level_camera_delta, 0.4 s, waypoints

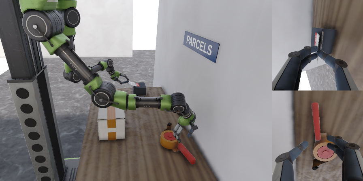R 270 634 772, 0 100 3, -93 2 -37, 50, tips 0 -34 146, 12 33 147, -12 33 147. L -63 629 1506, 88 46 11, -45 89 -5, 0, tips 0 6 144, 12 -7 146, -12 -7 146. Base. Camera 744, 1 43 90, 100 -3 0

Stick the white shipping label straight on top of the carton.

R501500500500500500499t500499500i500500500m500500500 L481389499t500493497i500506498m500507497 B500500500
